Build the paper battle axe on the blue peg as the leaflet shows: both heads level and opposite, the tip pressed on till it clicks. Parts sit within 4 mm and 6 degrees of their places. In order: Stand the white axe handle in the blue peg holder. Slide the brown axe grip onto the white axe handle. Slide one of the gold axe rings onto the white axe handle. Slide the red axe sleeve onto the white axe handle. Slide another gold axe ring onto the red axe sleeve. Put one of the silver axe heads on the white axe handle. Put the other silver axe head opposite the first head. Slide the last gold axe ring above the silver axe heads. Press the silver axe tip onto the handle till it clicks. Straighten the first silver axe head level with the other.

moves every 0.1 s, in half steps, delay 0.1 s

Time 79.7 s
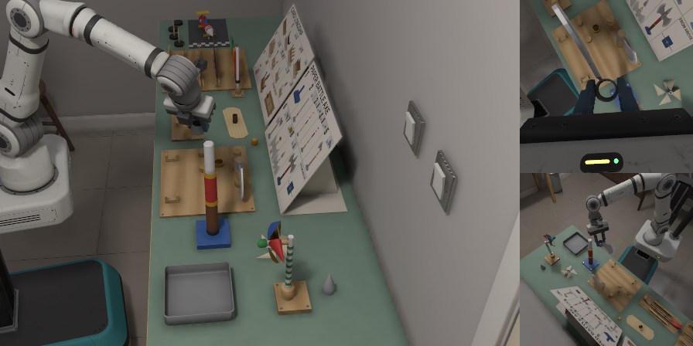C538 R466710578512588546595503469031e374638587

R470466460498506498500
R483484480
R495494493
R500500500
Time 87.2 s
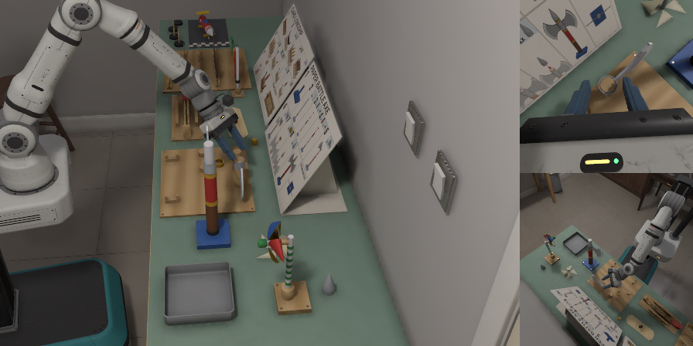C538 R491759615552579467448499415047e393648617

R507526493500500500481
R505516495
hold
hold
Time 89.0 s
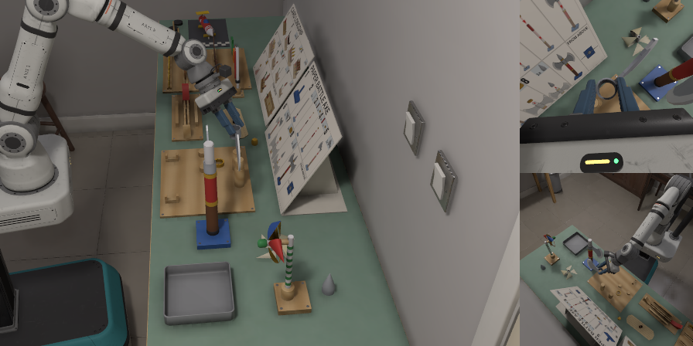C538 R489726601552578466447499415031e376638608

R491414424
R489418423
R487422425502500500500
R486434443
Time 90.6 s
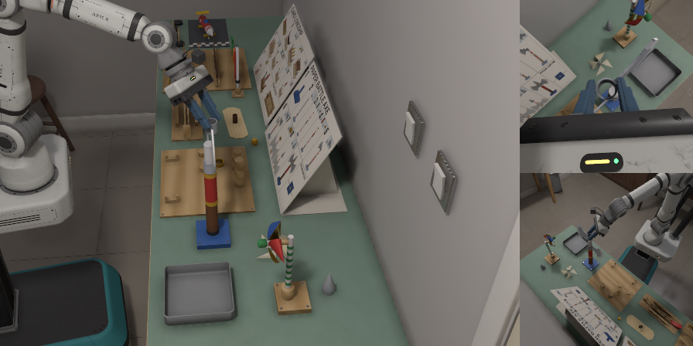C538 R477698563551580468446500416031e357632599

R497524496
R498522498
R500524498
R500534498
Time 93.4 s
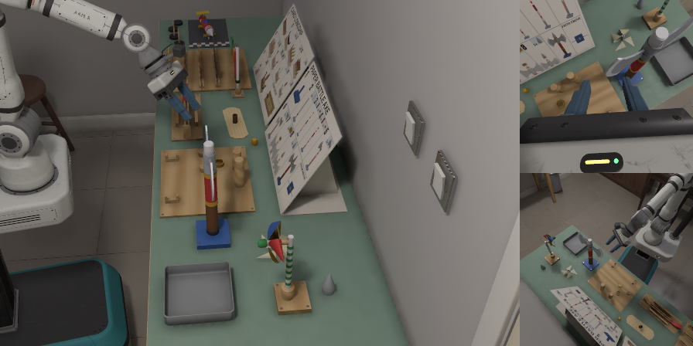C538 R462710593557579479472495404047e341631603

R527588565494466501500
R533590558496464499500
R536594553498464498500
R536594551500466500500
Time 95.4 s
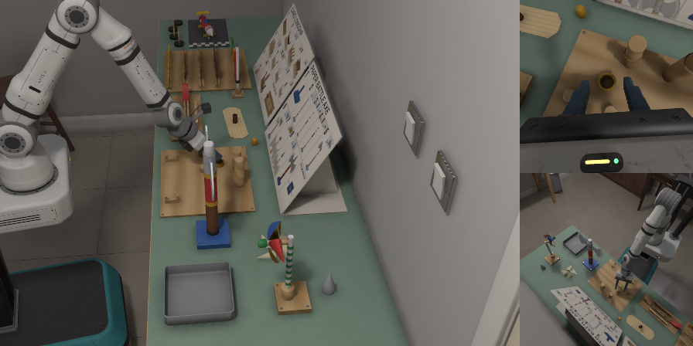C538 R472774638552579532553500415050e394648612

R513536508
R511530507
R509524505500500498481
R505514503
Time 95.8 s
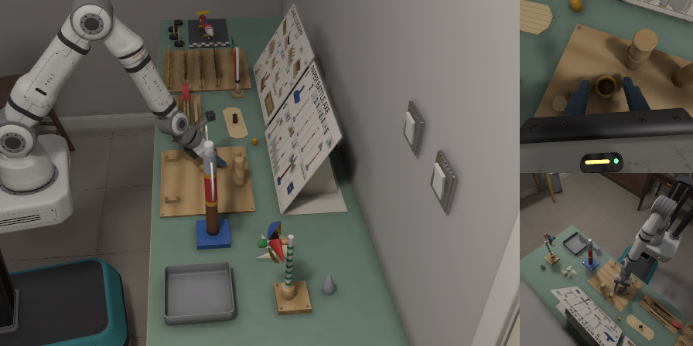C538 R475782639552579532553499415050e401653614

hold
hold
hold
hold
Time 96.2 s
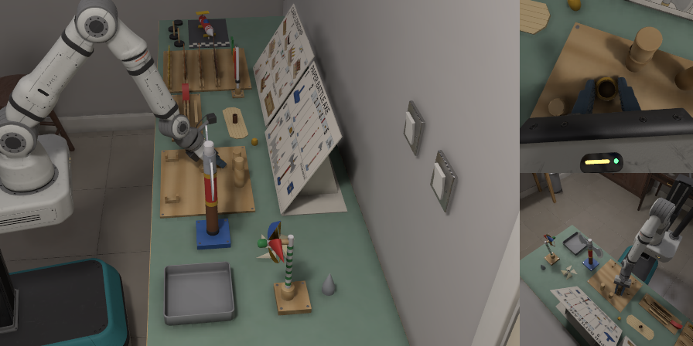C538 R475784640553579532553498415033e403654614

hold
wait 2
R491476495
R484448488
R479422477498504500500
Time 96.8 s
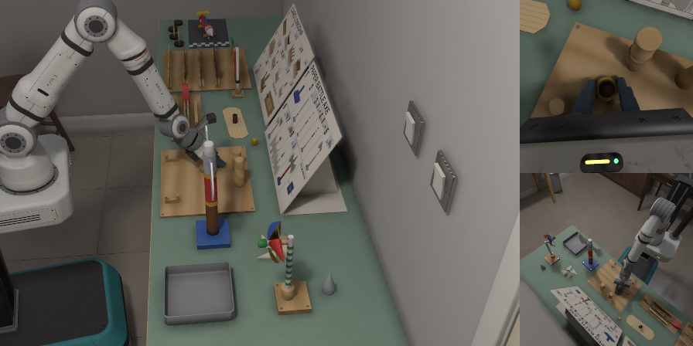C538 R475784640553579532553498415032e402653614

R477412467494508499500
R483406454492514497500
R494408444491522495500
R509414438489528495500
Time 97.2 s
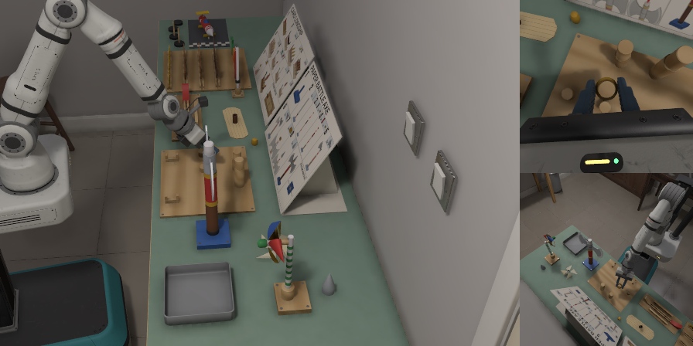C538 R471767634555579527550496413032e385642610

R519418437489532493500
R527420437493534493500
R530420441495536493500
R532418443499536494500
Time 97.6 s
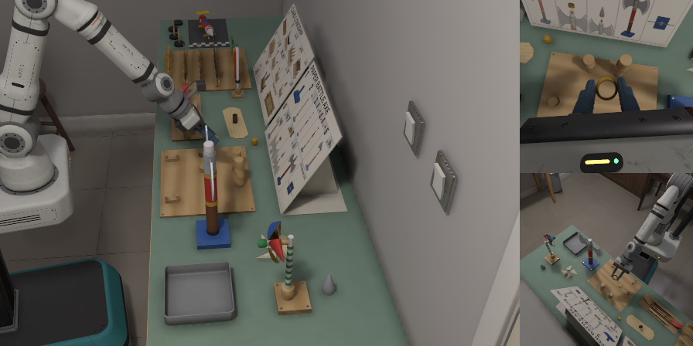C538 R474747620563577507527487405032e371636607

R533414445501536496500
R533412445505534495500
R532412443507534495500
R529416435508534497500
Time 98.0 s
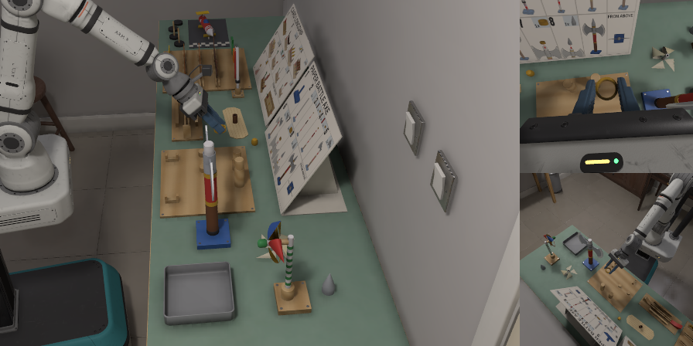C538 R480729608565575492501488401032e364634606

R526424428508534499500
R521436420508534499500
R514448417508534501500
R505456419509534505500
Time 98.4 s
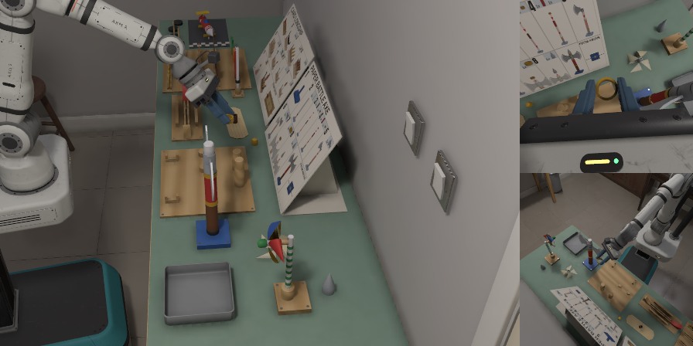C538 R485715595563575482480494402032e362633603

R495460424507534505500
R488464443507528503500
R485466464504520501500
R490478483502510502500
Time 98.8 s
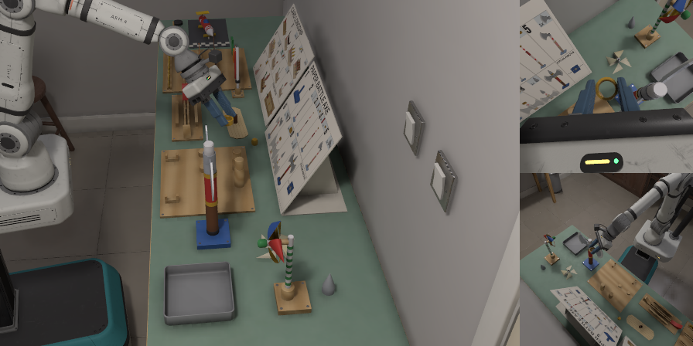C538 R485705578555579471455499411032e363633601

hold
hold
R500500500
R497500496
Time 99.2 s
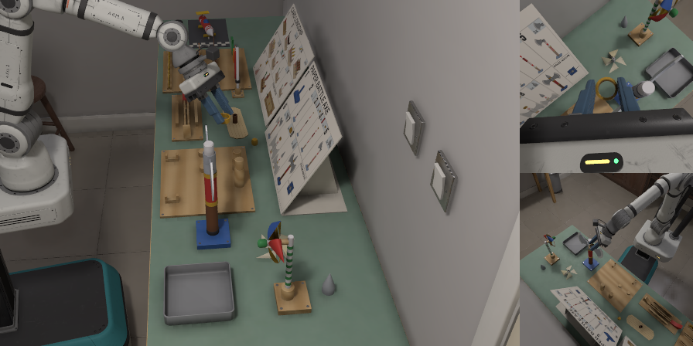C538 R484702576553579470451500413032e362633601

R491500481
R480500462
R470502446
R465504440
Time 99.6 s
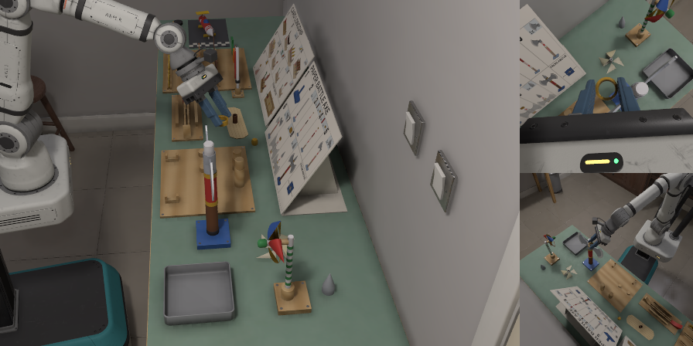C538 R482702572553579470451500413032e361633601

R473510449
R481516464
R489520481
R495520493
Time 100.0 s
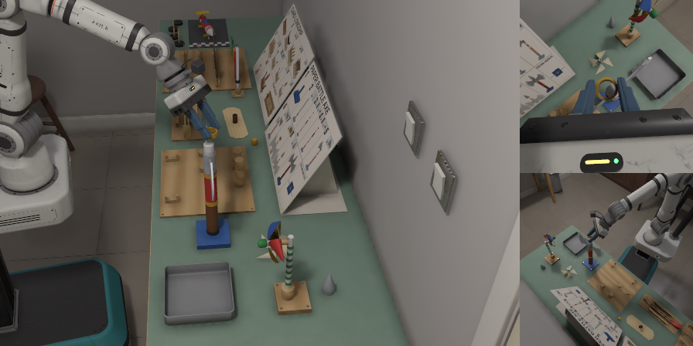C538 R476704561553579470451500413032e357632599

R500522498
R500522498
R500524498
R500526500
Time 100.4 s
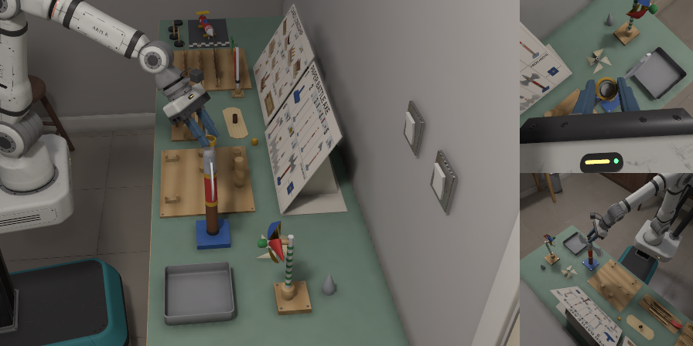C538 R475709560553579470451500413032e358632599

R500528502
R500526500500500500517
R500514500
hold
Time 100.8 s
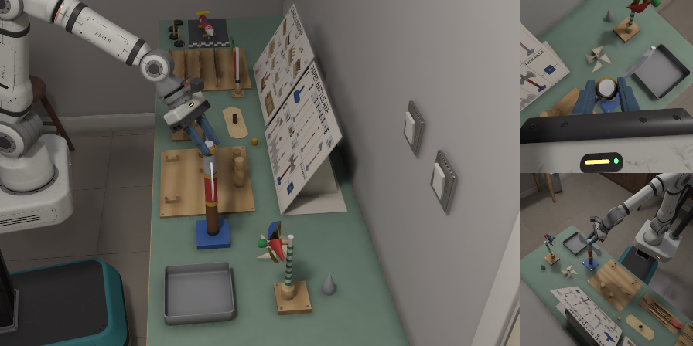C538 R475715560553579470451500413032e360633598

hold
hold
hold
R500496500
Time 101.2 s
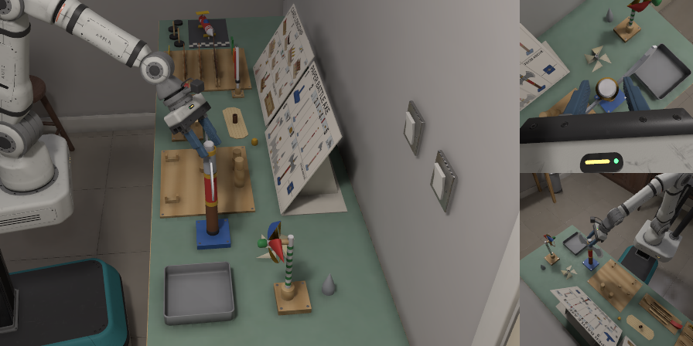C538 R475715560553579470451500413049e360633598

R500478500
R500456500500502498500
R498444498499510496503
R497446496497518496500
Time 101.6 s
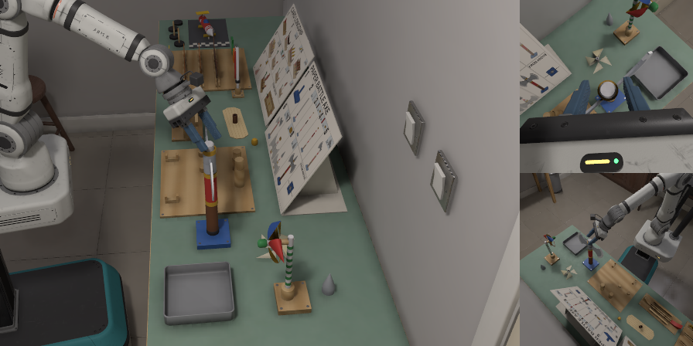C538 R475709560553579469450500414049e359633599

R499456496497520496500
R499468496497516496500
R500484498497508496500
hold
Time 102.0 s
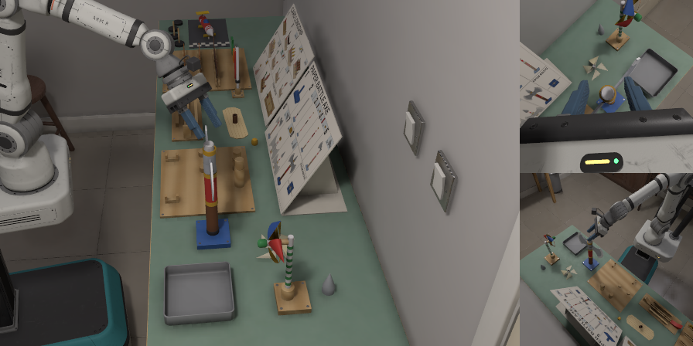C538 R475701559551577461440500420052e356632600

hold
hold
B502500499
B510500495
B520500488
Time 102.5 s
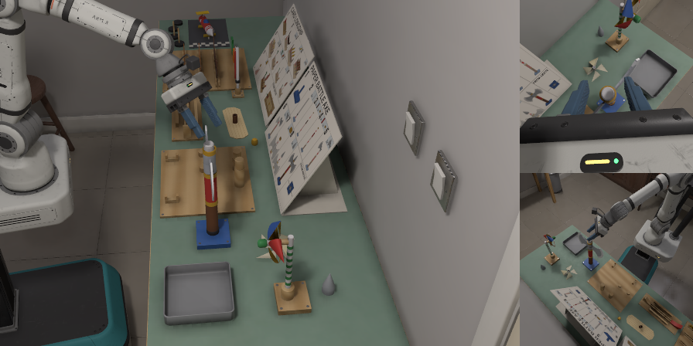C538 R475700559552576461439500420052e356632600

B529499480
B537499473
R500500498 B544499468
R502500498 B548498464
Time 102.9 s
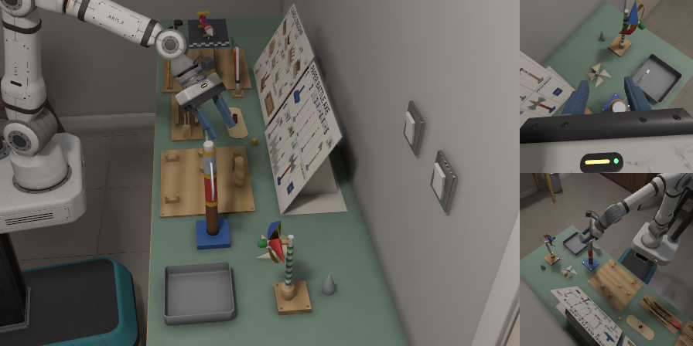C538 R485700558551576459437500422052e367632602

B548498462
R500500500500502500500 B546497462
R498500500 B542496467
B536496473
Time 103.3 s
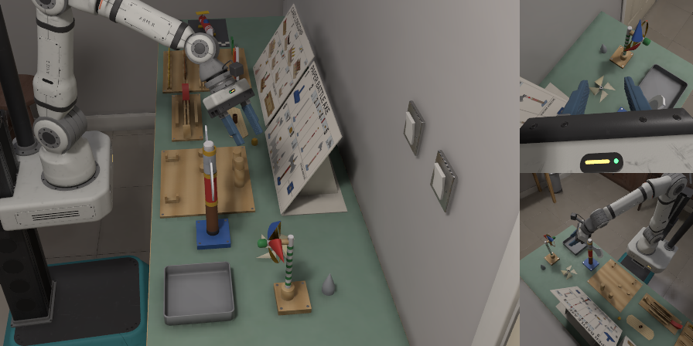C538 R501700550547576455431500428052e387632603

B527496481
R498498501 B516495493
hold
hold
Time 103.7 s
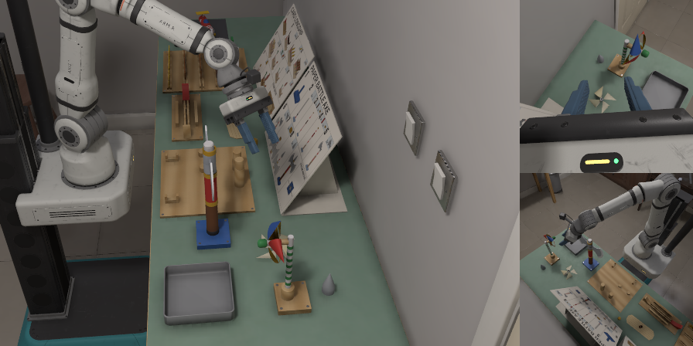C538 R509701543543576452426500433052e398632604

hold
hold
hold
hold
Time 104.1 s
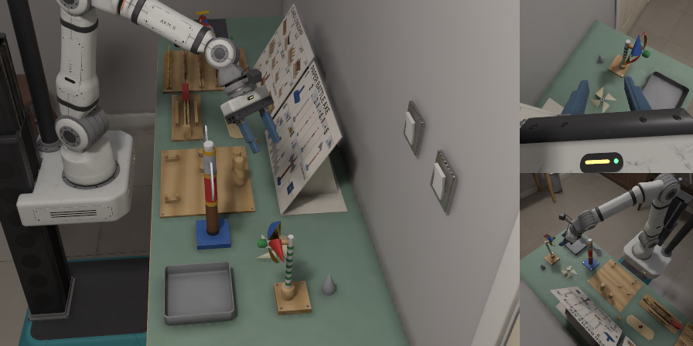C538 R509700543544576452426500433052e399632604

hold
hold
R516518491501504502500 B500500500
R533538479501508504500
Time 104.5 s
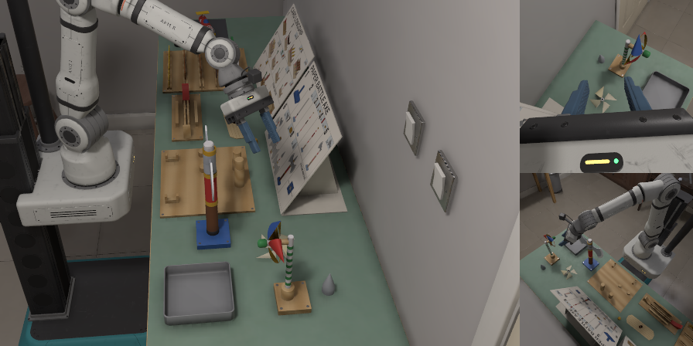C538 R509701543544576452426500433052e398632604

R550562471502510506500
R552574473502512506500
R552582473502516506500
R552586473501518504500
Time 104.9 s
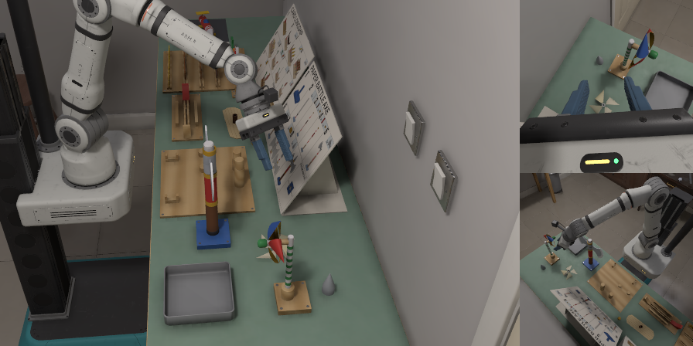C538 R517712538537578450421498438052e413636599

R551586471498520501500
R551584469497520499500
R551584469497522497500
R548584467494520496500
